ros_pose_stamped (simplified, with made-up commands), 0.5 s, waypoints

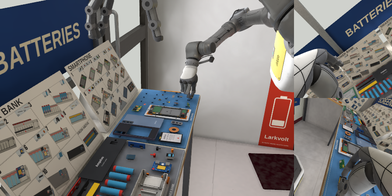R 434 -217 885, -10 4 -99, 26 97 1, 6, tips 17 35 122, 19 66 123, 7 48 72, -11 45 64. L 484 505 1346, 0 0 -100, -100 0 0, 104, tips 9 10 133, 25 -112 135, 6 -113 135, -11 -113 131. Base. Camera 299 1016 1464, 25 -87 -43, -96 -27 -1
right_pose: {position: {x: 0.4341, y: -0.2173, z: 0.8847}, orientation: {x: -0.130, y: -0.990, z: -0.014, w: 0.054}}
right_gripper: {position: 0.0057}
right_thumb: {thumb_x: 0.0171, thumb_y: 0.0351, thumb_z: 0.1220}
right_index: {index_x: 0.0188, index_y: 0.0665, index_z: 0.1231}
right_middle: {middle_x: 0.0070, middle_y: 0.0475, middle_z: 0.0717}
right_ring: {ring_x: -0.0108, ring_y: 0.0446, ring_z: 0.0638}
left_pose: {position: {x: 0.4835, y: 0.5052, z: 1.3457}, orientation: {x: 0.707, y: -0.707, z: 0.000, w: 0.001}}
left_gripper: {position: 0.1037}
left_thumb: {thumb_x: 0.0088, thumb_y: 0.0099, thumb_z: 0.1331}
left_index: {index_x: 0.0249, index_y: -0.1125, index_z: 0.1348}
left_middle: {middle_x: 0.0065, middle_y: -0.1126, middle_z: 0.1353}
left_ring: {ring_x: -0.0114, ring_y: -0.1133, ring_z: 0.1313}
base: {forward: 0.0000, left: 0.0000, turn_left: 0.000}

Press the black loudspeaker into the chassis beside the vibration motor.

right_pose: {position: {x: 0.4341, y: -0.2173, z: 0.8867}, orientation: {x: -0.130, y: -0.988, z: -0.016, w: 0.085}}
right_gripper: {position: 0.0000}
right_thumb: {thumb_x: 0.0179, thumb_y: 0.0378, thumb_z: 0.1206}
right_index: {index_x: 0.0188, index_y: 0.0645, index_z: 0.1232}
right_middle: {middle_x: 0.0070, middle_y: 0.0475, middle_z: 0.0727}
right_ring: {ring_x: -0.0108, ring_y: 0.0446, ring_z: 0.0637}
left_pose: {position: {x: 0.4833, y: 0.5058, z: 1.3457}, orientation: {x: 0.707, y: -0.707, z: 0.000, w: 0.001}}
base: {forward: 0.0001, left: 0.0001, turn_left: 0.000}
